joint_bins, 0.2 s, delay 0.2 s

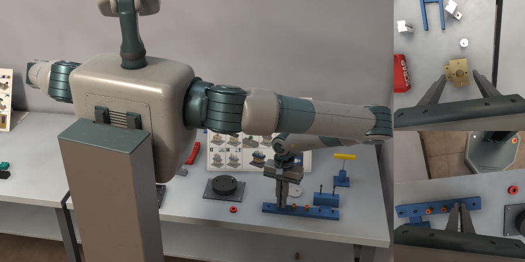R joints 68 55 -114 116 -124 60 -103, 428 -309 887, 0 0 -100, 6 100 0, 6. L joints 61 55 -87 87 74 -68 52, 584 423 923, 0 0 -100, -29 96 0, 80. Torso joints 929. Base. Camera -896 -624 2019, 77 37 -52, 41 -91 -4

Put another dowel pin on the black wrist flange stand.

132 127 130 135 131 135 132 1 128 128 128 128 128 128 128 159 128 128 128 128
